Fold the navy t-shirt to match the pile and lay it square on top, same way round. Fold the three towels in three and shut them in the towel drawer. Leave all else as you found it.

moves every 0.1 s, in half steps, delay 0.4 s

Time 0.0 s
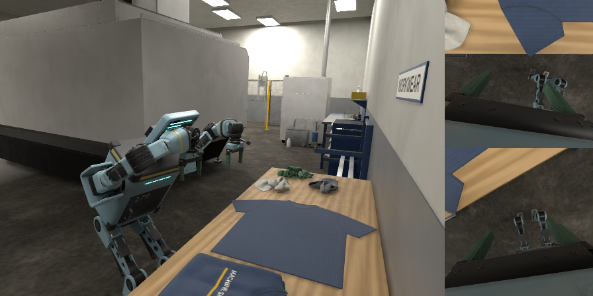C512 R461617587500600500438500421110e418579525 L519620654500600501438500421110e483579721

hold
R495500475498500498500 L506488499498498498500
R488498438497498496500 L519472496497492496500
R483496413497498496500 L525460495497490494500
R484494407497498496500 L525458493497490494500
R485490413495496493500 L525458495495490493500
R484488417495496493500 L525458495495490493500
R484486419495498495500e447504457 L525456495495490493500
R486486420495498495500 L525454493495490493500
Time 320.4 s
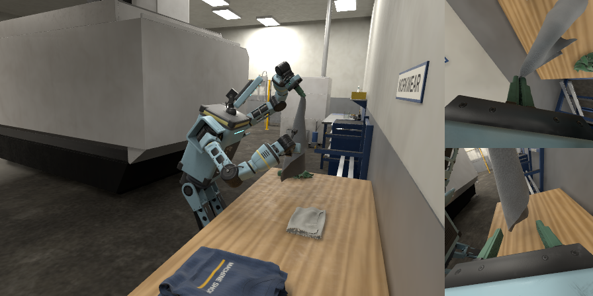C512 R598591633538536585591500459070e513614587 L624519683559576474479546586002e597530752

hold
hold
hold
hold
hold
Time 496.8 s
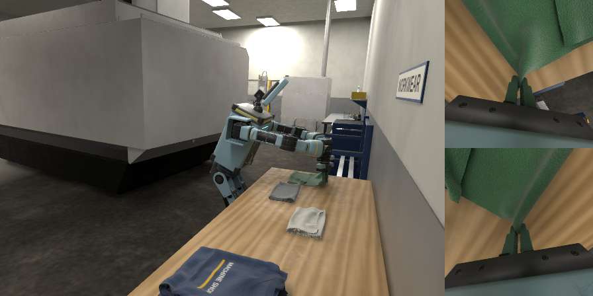C512 R676658707512599494592491537007e602587677 L701660770513599495464510593007e661595840

R479480509490500481500 L481480510492500481500
R479482507490500481500e490482487 L481484510492500481500
R481488508492500483500 L481490510492500481500
R489494505495500489500 L489494507496500487500
hold
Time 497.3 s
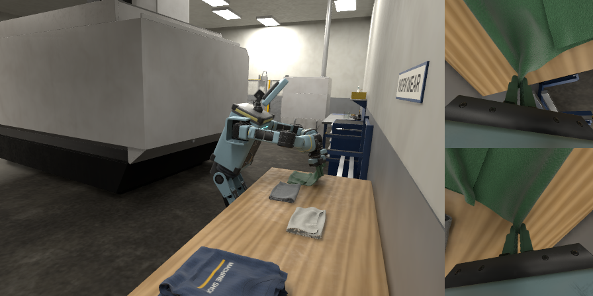C512 R669648710532594486589475539007e596581667 L694650772532593485468525591007e659593854

hold
hold
hold
hold
hold
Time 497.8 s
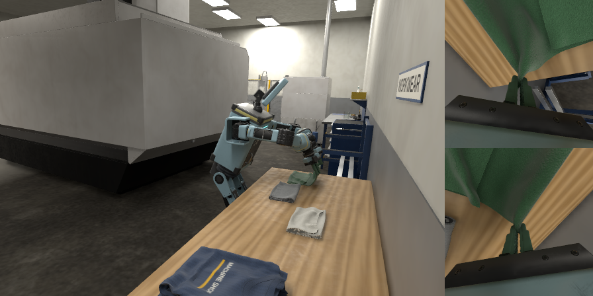C512 R665645712544588481585466540007e594578665 L690648774544588481472534590007e658593860

L502502502
hold
hold
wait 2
B495500500
B483501499
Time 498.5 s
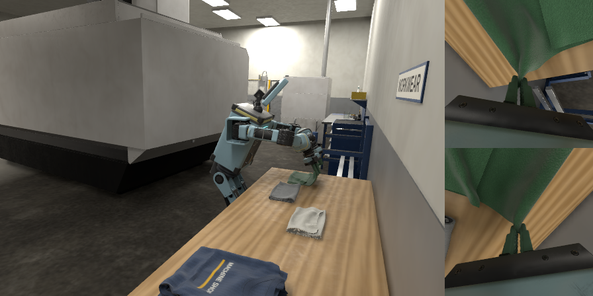C512 R666646712544588481585466540007e594578665 L691648774544588481472534590007e658593860

B468501499
R492494503500500498500 B457501498
B456501498
R498498500 B465501499
B482501500
R508506497
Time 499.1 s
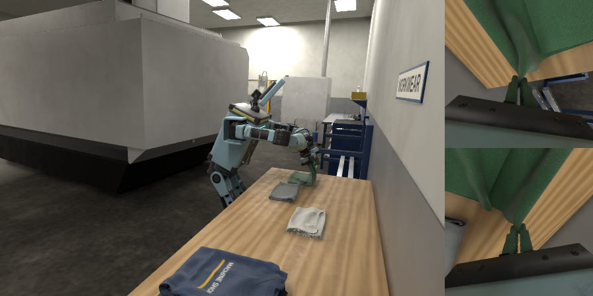C512 R658646715543588481585467540007e588578668 L683648778543588481472533590007e652593863

hold
hold
hold
hold
hold
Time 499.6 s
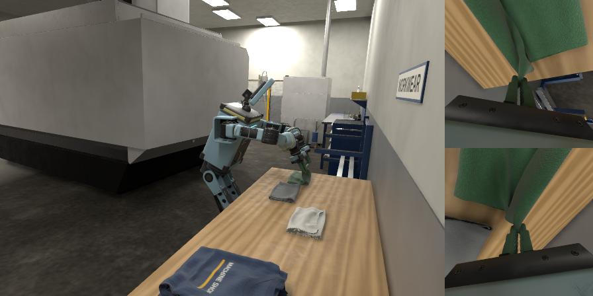C512 R646645720544588481585466540007e573578674 L671648783544588480473534590007e638593869

hold
hold
hold
R492504503495500489500 L492504503495500489500
R485510506490500481500 L485510506491498479500
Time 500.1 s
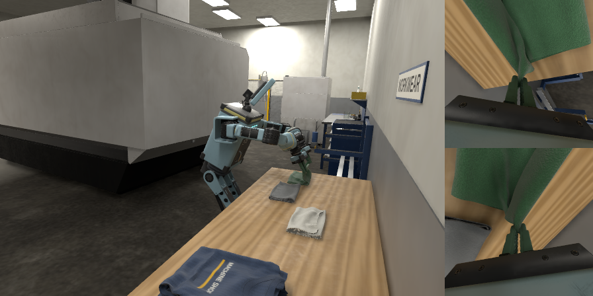C512 R646646720544588481585466540007e574578673 L671648783544588480473534590007e639593869

R481512508489500476500 L481512510489498476500
R483510506489500476500 L483510508489500476500
R483512506489498476500 L483512506489500476500
R485512506489498476500 L485512506491498475500
R485514504491500479500 L487514508491498479500
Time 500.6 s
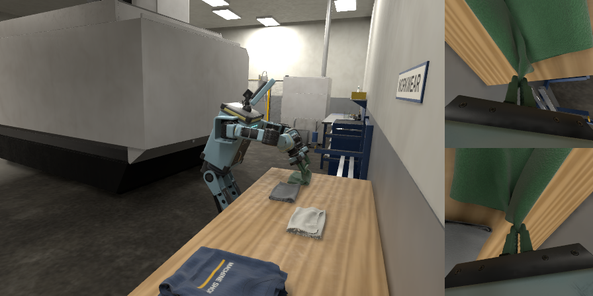C512 R644647721552582477582460541006e573580673 L669649783552582477476540588007e637595871

R485514506492500483500 L487514506492500483500
R485516506492500485500 L487514506494500483500
R487516504494500485500 L487516506494500483500
R487516504494500483500 L489516507492500483500
R489514505494500485500e506518513 L491514505492500485500
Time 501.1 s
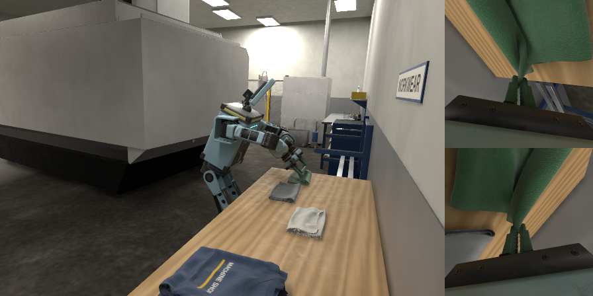C512 R640650723568567470572448546006e573585673 L665653785568567470485552584007e633601876

R494510503495500491500 L494510503495500491500
hold
hold
hold
hold
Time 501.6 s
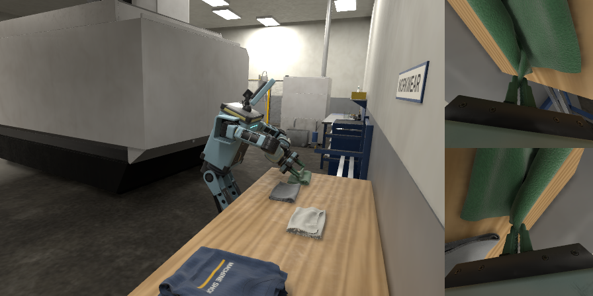C512 R636654724577555467564441549006e574591675 L661657787576555466493559580007e630607878

hold
R500502500500500500504 L502502502500500498503
R498504498500500500514 L502504502500500498513
R498504498 L501506504
R498502500500500500510 L500504502500500500510
R496502499 L498502502
R494500499500500500504 L496500503500500502504
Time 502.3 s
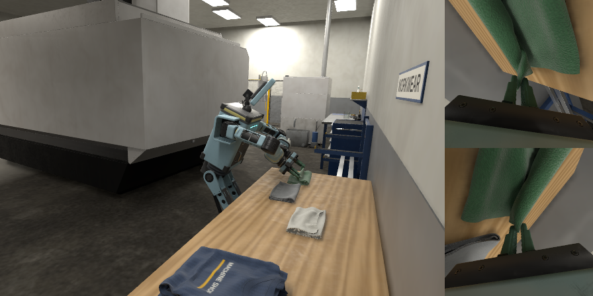C512 R636655724577554466564441550017e574592676 L662657787577554466494559580017e629608879

R490496501502500502500 L491494507501500504500
R483490504501500504504 L485488508503500504504
R475482507501500506500 L478484511503500504500
R471478508503500506500 L476480515503500506500
R471476508506500513500 L478476515506498515500
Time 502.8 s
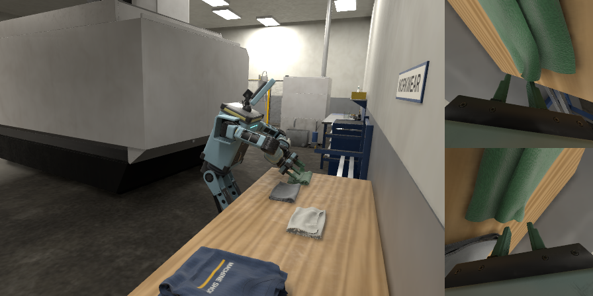C512 R635655724577555466564441550034e574592676 L661658788577555466493559580034e629608879

R473476509509500521503 L478474511509500521503
R475472507511500524500 L479474509511500524500e514464504
R473470507511500526500 L478470511511500524500
R473466507509500525500 L478466511511500526500
R475462507509502523503 L478464511511500526503
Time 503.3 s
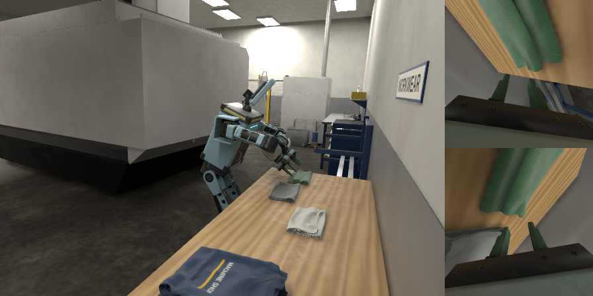C512 R628650726572563469569445547041e572589673 L655652791571563469488555583041e629605882

R475458505511502524500e491460489 L479458509509500523500
R477458505511500524500 L481458508509500523500
R485474504506500515500 L487474504506500515500
R496492501
hold
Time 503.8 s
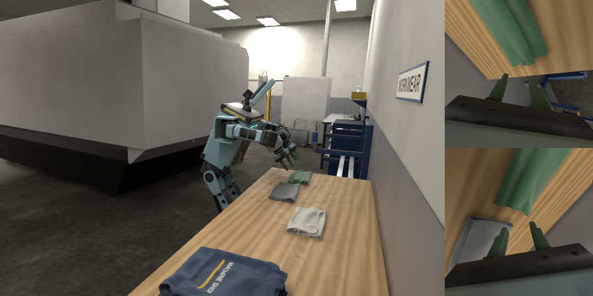C512 R621640728555580475580458542044e570581669 L649643794555580476477542588044e632596882

hold
hold
hold
hold
L500500498
hold
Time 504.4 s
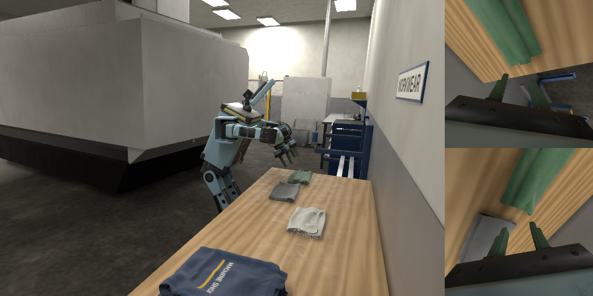C512 R618636728548585479584463541044e569576668 L647638795548585479473537589044e633591882

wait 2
R514504502502492512503 L509504489509508511503
R530510504505482525505 L517508476516518520505
R538512503507480527500 L520510470517520524500
R534514502507480527500 L520512472517520524507
R532514504506480529500 L517514476517520524500
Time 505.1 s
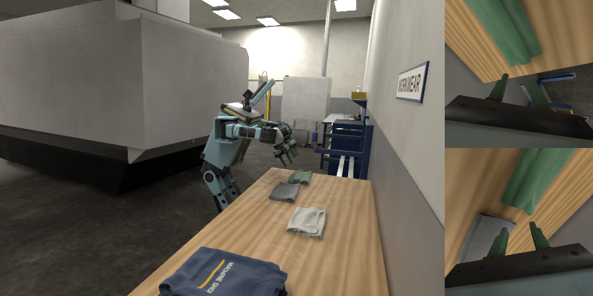C512 R618636728547586479584465542045e569576668 L647638795547586479473536589044e633591882

R532516504506480529504 L515516478515520524506e516492458
R530518504507480527500 L515518478515520524500e516492456
R528518504507480527503 L515518478517520524500
R526520505506480529500 L512520481517520524500
R528518506507480525500 L512518481515520522500
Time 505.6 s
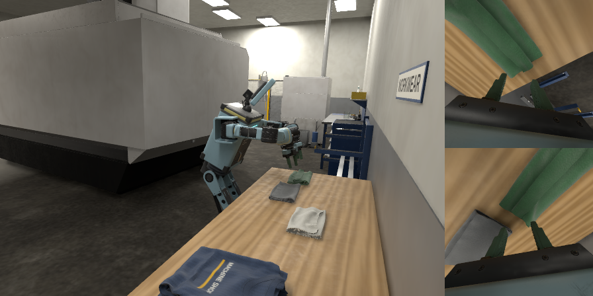C512 R627640729525597491581484556053e571575670 L653642788523597488485516598054e638590872

R528522506504480515500 L514522482510522513500
R528524504501478504500 L515524480503522504503
R528526504500476500500 L514528482500522500500
R528528504498478500500 L516530482500522500500
R528532506498478500500 L514534482500522500500
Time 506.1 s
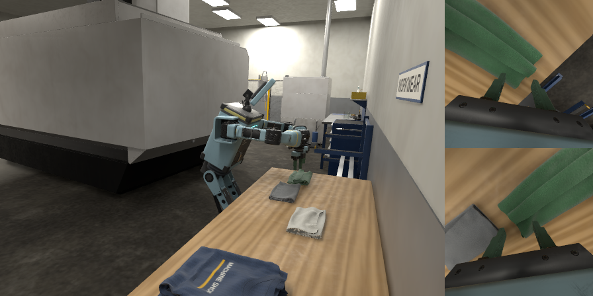C512 R635645731501600500571499570056e578579678 L657647782500600500503500600054e642589858

R528534506500478498500 L514538482498522500500
R526538505500476498500 L512540483498524498500
R524534505500478500500e511514526 L512538485500522498500
R514520504500488500500e508504517 L507522491500512500500
R504506501 L502508498500504500500
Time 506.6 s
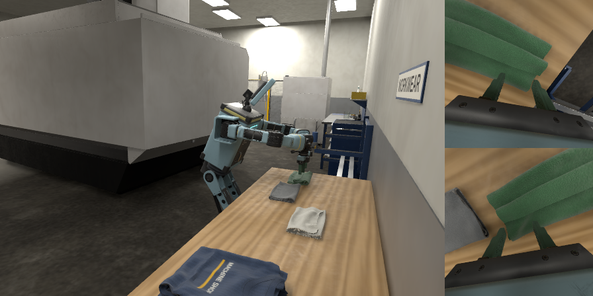C512 R643653732499600500555501584056e582584686 L661655777499600500524500597057e643593851

R500500500
hold
R500504500 L500502500
R500518502 L500516500
R500532502 L500528500
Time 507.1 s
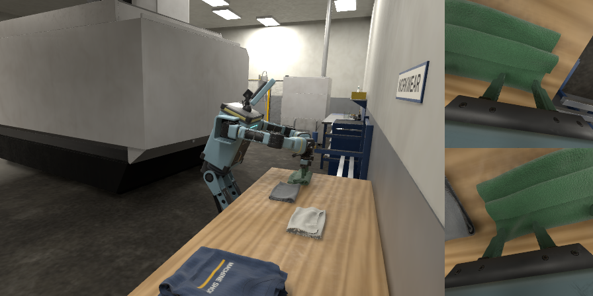C512 R647658733500600500544500590056e585587691 L663662775500600500536500593057e642596847

R499530504 L500528500
R496522503 L498520500
R491512505 L494510503
R487502506 L489504505
R481498508 L483500508500500500497
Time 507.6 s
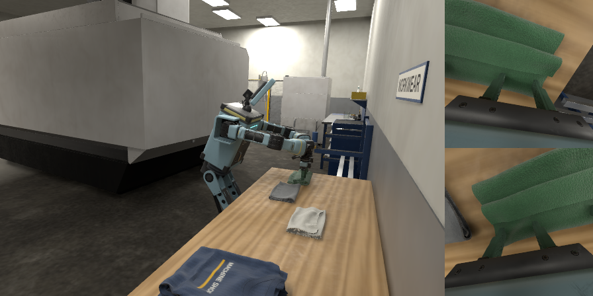C512 R647663733500600500544500590056e585590692 L663666775500600500536500593057e642597846

R477500509 L476500511500500500496
R476500511 L476498511500500500509
R477500509 L476500511
R479498509 L477500509e500494514
R479498509 L479498509
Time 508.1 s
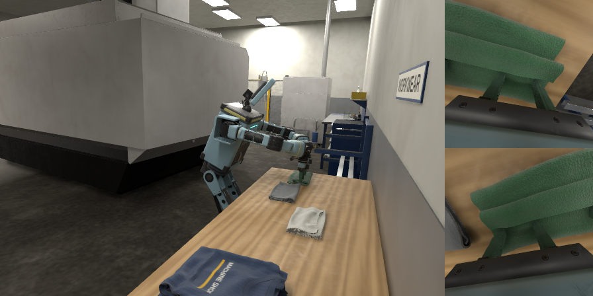C512 R643665735500600500544500590056e584591691 L660668776500600500536500593053e641599848

R479498507 L483496510
R481498508 L481498510
R481496510e499490494 L481498508
R481496510 L483498508
R483496508 L483496508
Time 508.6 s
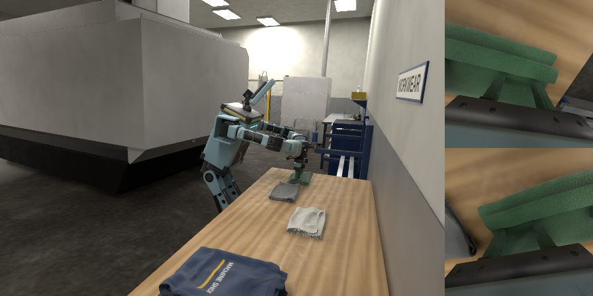C512 R637665738500600500544500590056e582591688 L653667779500600500536500593056e641598852

R483496506 L483496506
R485494506 L485494506
R485494506 L485494506
R485494506 L487494506
R487494506 L487494506
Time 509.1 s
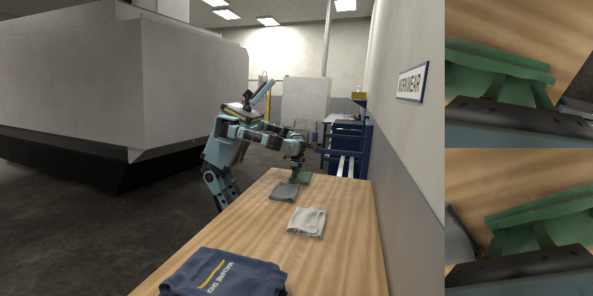C512 R632664740500600500544500590056e581589686 L648666781500600500536500593056e641598855

R493496505
R498498502 L498498502
hold
hold
R500480498500504500500 L500480500500494498500
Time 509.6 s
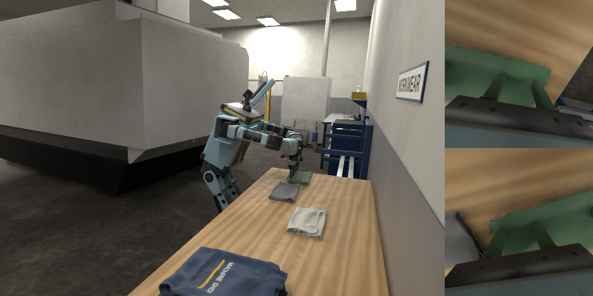C512 R628662742500600500544500590056e581589684 L645665783500600500536500593056e640598857

R498462498500510500500 L500460500500488498500
R499456496500514500500 L500456502500486500500
R497464496500514500500 L499464504500486502500
R499468494500522498500 L504466502496480498500
R499470494500530498500 L503470504495472495500
R499472490500532498500e493478489 L503472504493468495500
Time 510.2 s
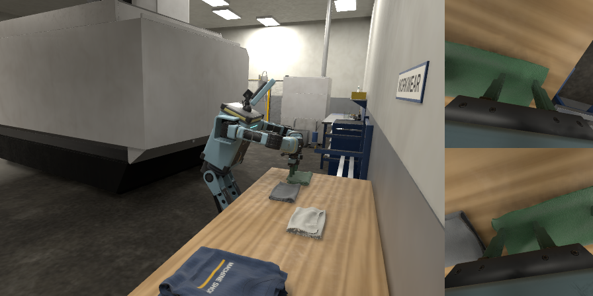C512 R628658741500600500547500588056e580586683 L645660783501600500532500595056e641596858

R500472488501532496500 L503472506493466495497
R498472486501532496500 L505474509493468495500
R498476484500532498500 L505476509493468495500
R500474482501532496500 L509474511493468495500e497486520
R498476482501532496503 L508476513493468495500e497484520
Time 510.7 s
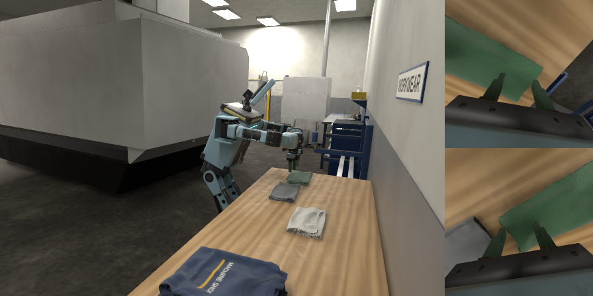C512 R627649739501600500566499575056e579582680 L645651784503600497511503599056e641593861

R499478480500532498500 L508478515493468495500
R499480478500532498500 L506480515495468495500
R499482476501532496500 L508482517495468495500
R497484473501534496500 L510484517493468495497
R497486473500532498500 L512486520493468495500
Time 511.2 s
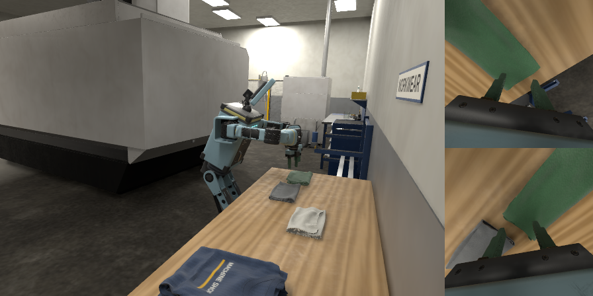C512 R627642735505600499586496551056e576578676 L647644786510599492480510597053e640590867

R500488472498532498500e486486484 L511488522493468495500
R498492469499532496500e484488484 L511492524493468495500
R498494469501530496500e484494484 L509496523495470495500
R499496480500518498500 L506498515497480496500
R499500492500506500500 L501500504
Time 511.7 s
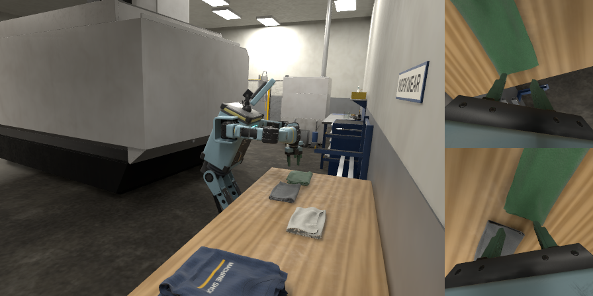C512 R626637728507600498597493522059e572576671 L649639791517598490452517586050e638589873

L500498500500500500500
hold
hold
B499498500
B496494500
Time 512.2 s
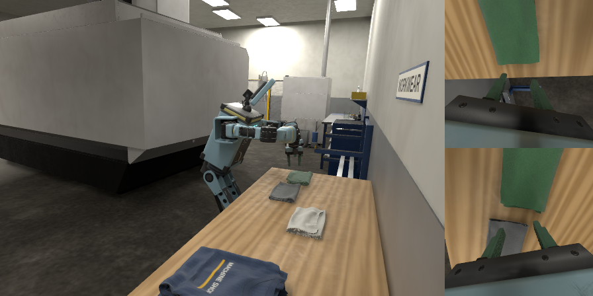C512 R626635722509599496600491502059e569574668 L651638796523597490436523573050e636589877

B492490500
B488485500
B485481500
R498500500 B482478501
B479475501
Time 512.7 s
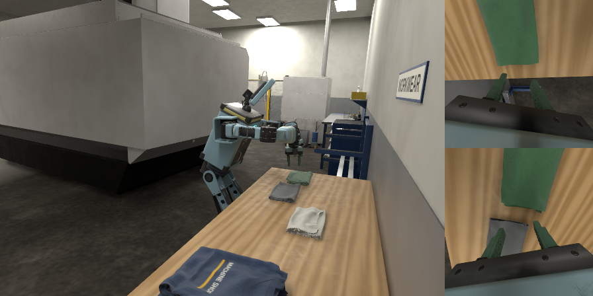C512 R625636721509600496600491502059e568574667 L650638795522597490436522573050e635589876

B477472500
B475469500
B474467501
B472465501
B471464500
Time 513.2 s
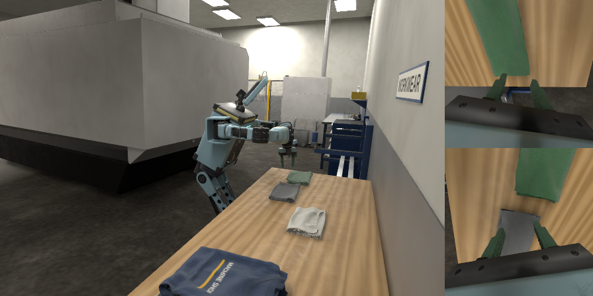C512 R611636715509600496600491502059e556574661 L636638788523597490436522573050e623589870

B470463500
B470462501
B470462501
B471463500
B471464500
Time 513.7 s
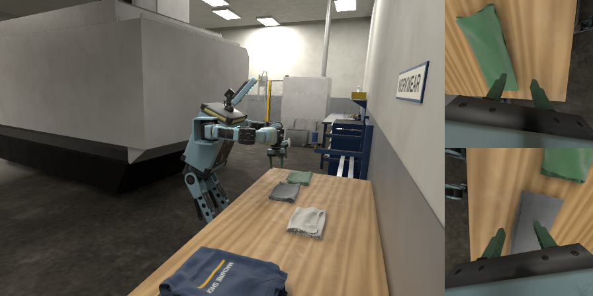C512 R590635704509600496600491502059e535574650 L615638777523597490436523573050e602589859

B472466501
B474468501
B476470500
B478473500
B481476500
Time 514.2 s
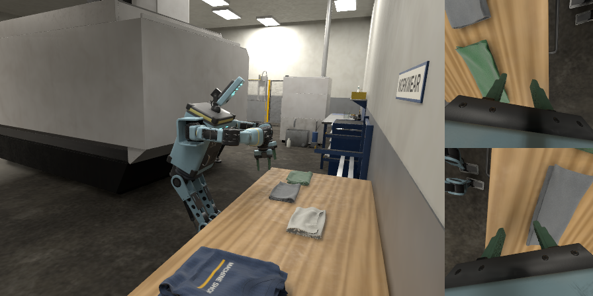C512 R567636691509600496600491502059e512574638 L592638765523597490436523573050e578589847

B484479501
B487483501
B489487500
B493491500
B496496500
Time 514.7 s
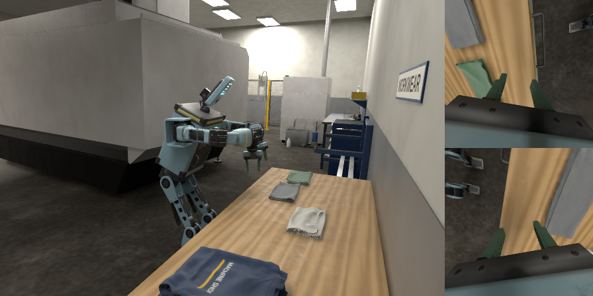C512 R549635683509599496600491503059e494574629 L574638756523597490436523573050e560589838

hold
hold
hold
hold
hold
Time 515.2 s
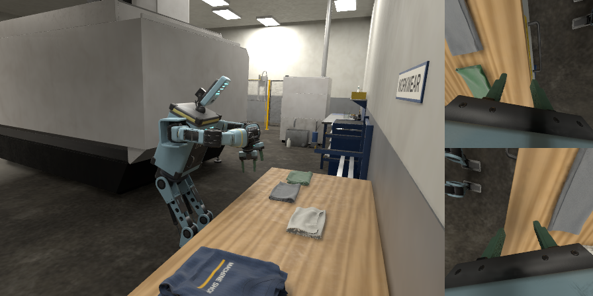C512 R544635679509599496600491503059e487574625 L568638753523597490435523573050e553589834

L484514514496494498500
L470528526493486495500
L466534532491484493500
L466538530491484493500
L468542526493484495500
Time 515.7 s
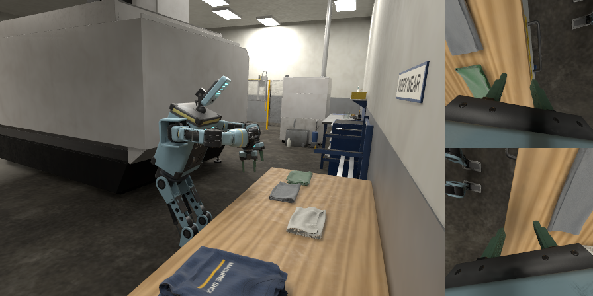C512 R544635680509599496600491503059e487574625 L568638753523597490435523572050e553589834

L471544522493484493500
L475550523489486489500
L477554521486488484500
L477558519484490482500
L478562517484490480500
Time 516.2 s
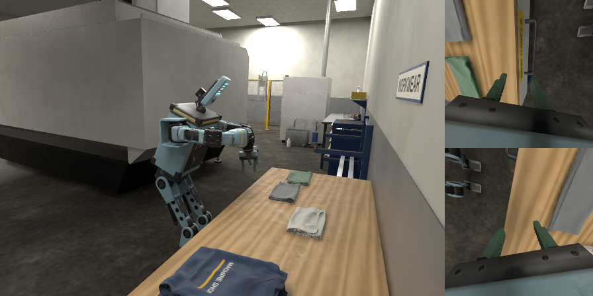C512 R544635680509599496600491503059e487574625 L559648761530594487427532560050e547593844

L480566516486490480500
L480564512486490480500
L485560510484490480500
L487556510484490482500e477532505
L489550509486494480500
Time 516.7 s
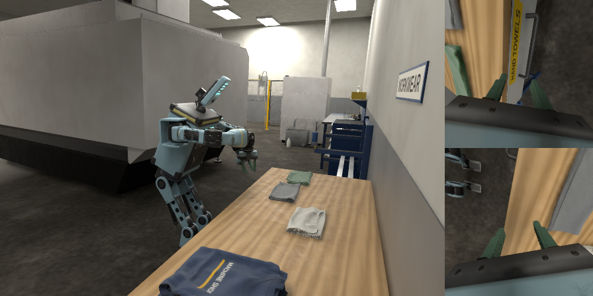C512 R544635680509599496600491503059e487574625 L552664767546586479427550546050e538601852

L489546505489498478500
L489544505488498480500
L491540505486498480500
L492536503489498478500
L494534503489498478500
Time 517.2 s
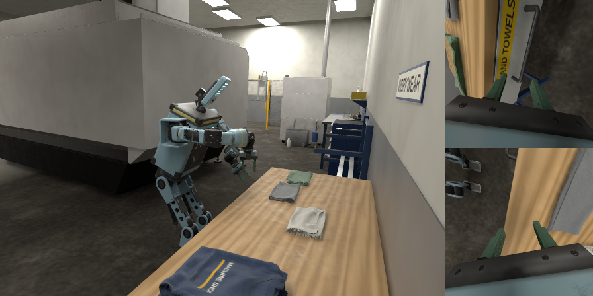C512 R544635680509599496600491503059e487574625 L548680769562573473435568533050e531611854

L496532501488498480500
L496528499488498482500
L496516498494498487500
L498506500
hold
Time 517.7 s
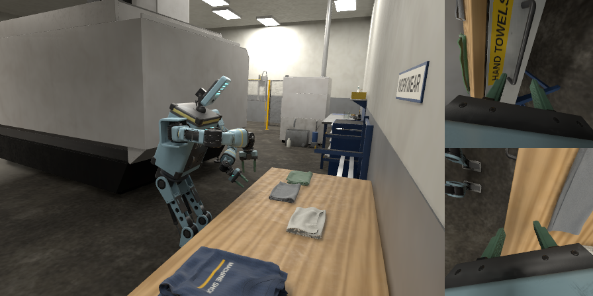C512 R544635680509599496600491503059e487574625 L546690771575557467449582524050e525621852

hold
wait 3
L502498502
hold
hold
hold
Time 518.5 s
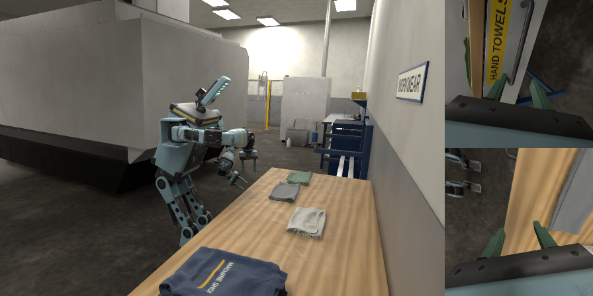C512 R544635680509599496600491503059e487574625 L545693770580550466454587520050e523626850

L524510489500500500497e514500488
L545518480500500500496
L551520476
L545520480
L540518483
L536518484
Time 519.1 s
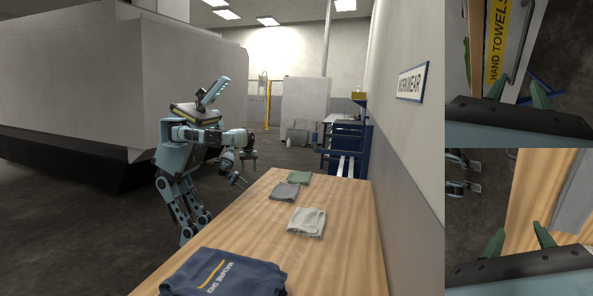C512 R544635680509599496600491503059e487574625 L547694770580550466454587520047e524625849

L534518486
L532518486500500500496
L524514489
L513508494
L506504497e509496495
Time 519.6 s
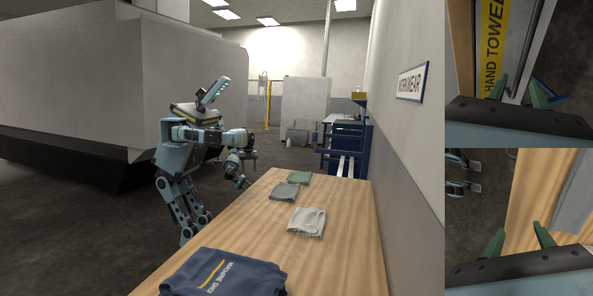C512 R544635680509599496600491503059e487574625 L559700765580550466455587520046e527628844

hold
L500500500
L498500500500500502460
L498500500500500502460
L500500502500500500460
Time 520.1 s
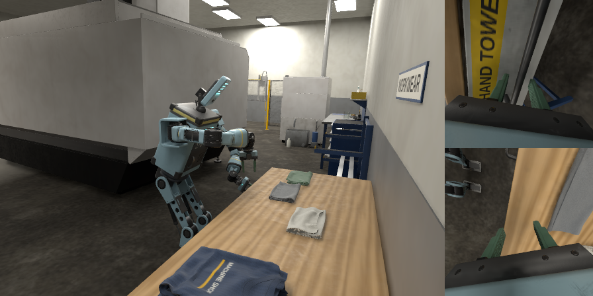C512 R544635680509599496600491503059e487574625 L565703762580549466455587520042e529629840

L500500500500500500472
L500502502500500500500
hold
hold
hold
